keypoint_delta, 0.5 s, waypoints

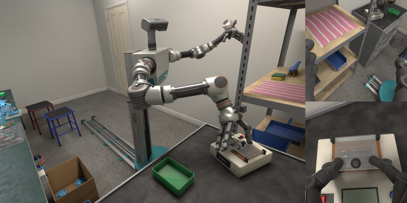R 325 419 523, 27 74 -62, -92 1 -40, 42, tips 0 -31 145, 23 103 129, 0 29 146, -23 103 129. L 620 98 1332, -11 48 -87, -99 -4 10, 126, tips 0 76 145, 23 -74 147, 0 -74 147, -23 -74 147. Base. Camera 500, -3 39 92, 100 7 0

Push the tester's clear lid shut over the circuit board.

R499493502501503503493502499t500497500i500500500m500503501r500500500 L501500499500501499500501499 B500500500
